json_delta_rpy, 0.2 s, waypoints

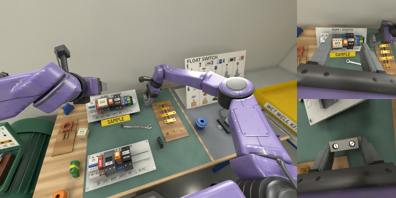R 625 -153 40, 1 40 -92, 100 -2 1, 59. L 495 76 308, 75 -16 -64, -20 -98 0, 63. Base. Camera 128 -22 585, 67 -19 -72, -27 -96 0

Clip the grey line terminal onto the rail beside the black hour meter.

{"right": {"position": {"x": -70.1, "y": 7.3, "z": 4.5}, "rotation": {"roll": 0.2, "pitch": 0.3, "yaw": 0.2}, "grip": 0.52}, "left": {"position": {"x": -0.7, "y": -0.4, "z": 0.3}}}
